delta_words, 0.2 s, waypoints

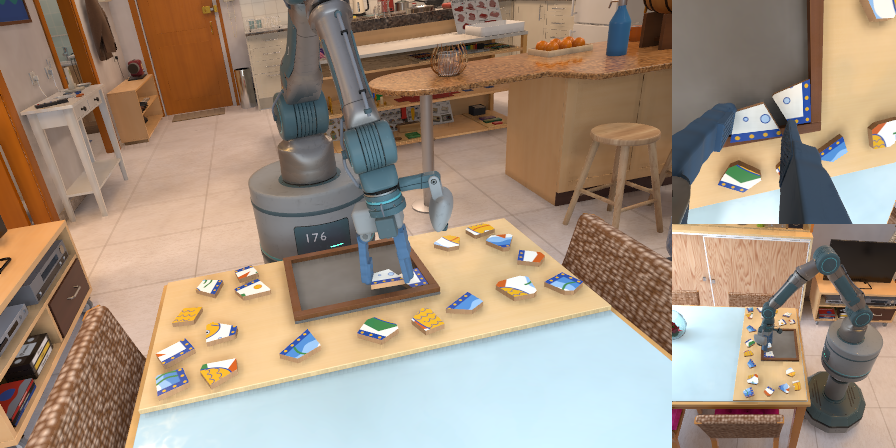R 70 490 775, 16 99 -4, 96 -17 -20, 58. Base. Camera 1295, -5 43 90, 99 11 0

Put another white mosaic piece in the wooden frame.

R right 12 down 3 away 4 ccw 2 close 5 B500500500
